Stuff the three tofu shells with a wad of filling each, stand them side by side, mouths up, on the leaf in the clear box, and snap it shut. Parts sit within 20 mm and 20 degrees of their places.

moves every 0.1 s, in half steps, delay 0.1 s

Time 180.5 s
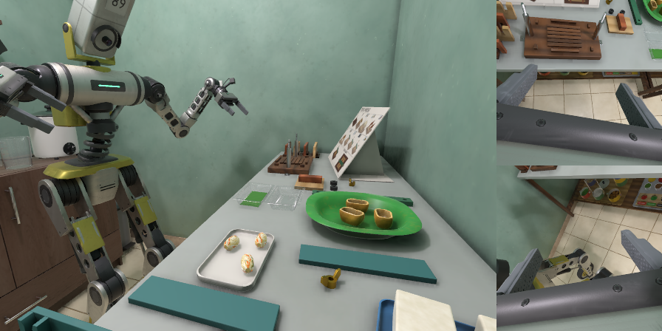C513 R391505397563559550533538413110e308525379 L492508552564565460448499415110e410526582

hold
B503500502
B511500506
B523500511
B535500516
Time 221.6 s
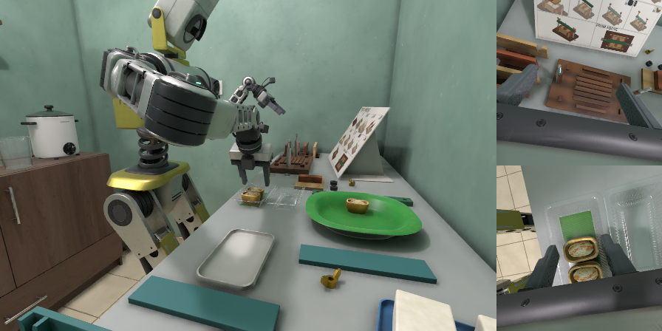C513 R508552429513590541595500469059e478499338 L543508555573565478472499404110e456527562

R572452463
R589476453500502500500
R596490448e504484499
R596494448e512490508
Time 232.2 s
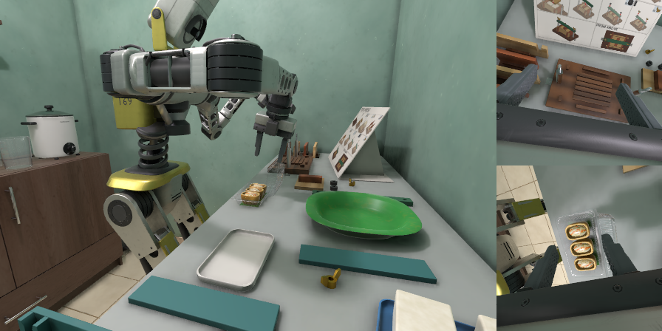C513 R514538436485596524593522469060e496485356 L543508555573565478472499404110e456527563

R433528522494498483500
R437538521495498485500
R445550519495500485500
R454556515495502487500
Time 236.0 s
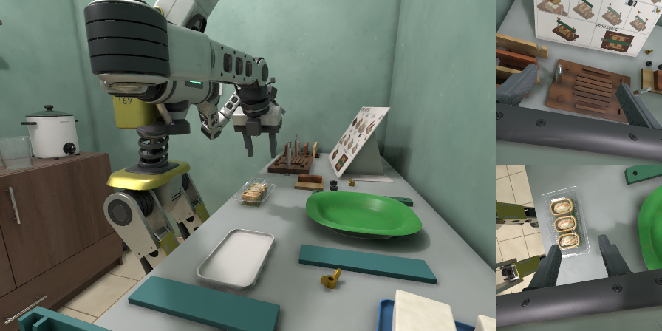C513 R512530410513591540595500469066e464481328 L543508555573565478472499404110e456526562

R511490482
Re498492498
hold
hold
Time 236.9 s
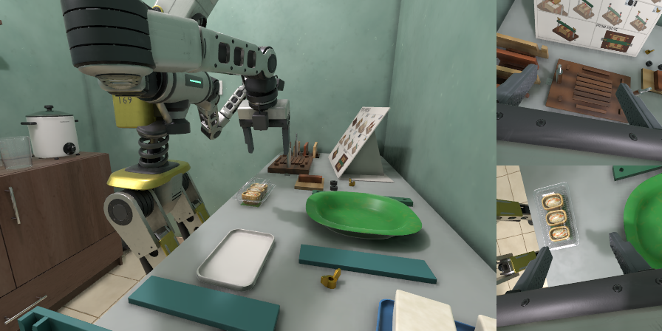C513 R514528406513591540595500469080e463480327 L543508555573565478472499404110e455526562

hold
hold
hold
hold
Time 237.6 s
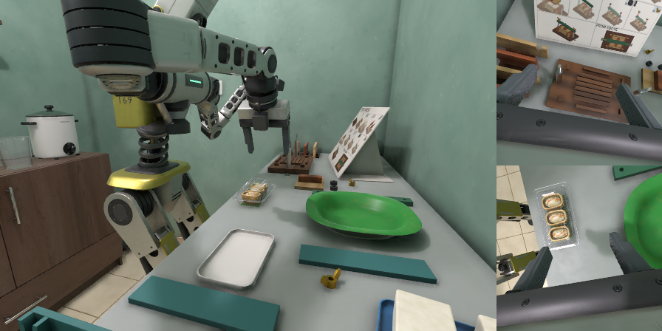C513 R514528406513591540595500469080e463480327 L543508555573565478472499404110e455526562

done
